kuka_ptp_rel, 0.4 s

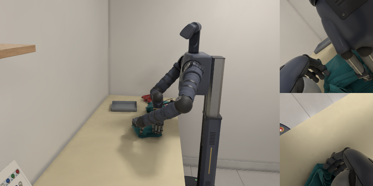R joints 43 -9 -86 92 -136 92 172, 268 153 47, 11 -46 -88, -19 86 -47, 46, tips 15 16 125, 21 77 126, 4 77 125, -13 77 121, -28 78 110. L joints 31 66 -71 101 147 -34 -106, 391 180 47, 10 -46 -88, -19 86 -47, 46, tips 15 -16 124, 21 -77 125, 4 -77 125, -13 -76 122, -27 -79 110. Torso joints 759. Base. Camera 310 1872 726, 5 -97 -24, -100 -6 3

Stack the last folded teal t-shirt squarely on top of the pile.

R: PTP_REL {A1 0.30, A2 -2.55, A3 0.81, A4 -1.28, A5 0.32, A6 0.20, A7 0.34}
R: GRIP(45.0)
L: PTP_REL {A1 0.60, A2 3.59, A3 0.42, A4 2.06, A5 -0.65, A6 -1.05, A7 1.79}
L: GRIP(45.2)
